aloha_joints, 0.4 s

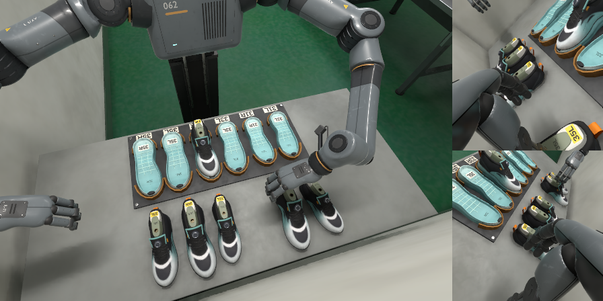R joints 33 79 -32 63 -67 91 82, 513 -465 234, -1 -14 -99, 9 99 -14, 73, tips 17 2 123, 28 91 125, 6 91 125, -17 91 121. L joints 59 59 -74 75 -57 56 97, 571 139 139, 7 0 -100, 4 100 0, 76, tips 16 -1 124, 28 -93 125, 6 -93 124, -17 -93 121. Torso joints 738. Base. Camera 755 -109 796, -47 15 -87, 29 96 1
[1.029, 1.030, -1.288, 1.316, -0.990, 0.973, 1.687, 0.79, 0.016, -0.001, 0.124, 0.028, -0.093, 0.125, 0.006, -0.093, 0.124, -0.017, -0.093, 0.121, 0.583, 1.387, -0.561, 1.092, -1.168, 1.584, 1.432, 0.76, 0.017, 0.002, 0.123, 0.028, 0.091, 0.125, 0.006, 0.091, 0.125, -0.017, 0.091, 0.121, 0.738, 0.000, 0.000, 0.000]

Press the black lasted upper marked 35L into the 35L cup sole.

[1.033, 0.951, -1.274, 1.088, -0.941, 1.052, 1.535, 0.80, 0.016, 0.000, 0.124, 0.028, -0.093, 0.125, 0.006, -0.093, 0.124, -0.017, -0.093, 0.121, 0.580, 1.390, -0.559, 1.095, -1.166, 1.584, 1.432, 0.76, 0.017, 0.002, 0.123, 0.028, 0.092, 0.125, 0.006, 0.090, 0.125, -0.017, 0.091, 0.121, 0.738, 0.000, 0.000, 0.000]
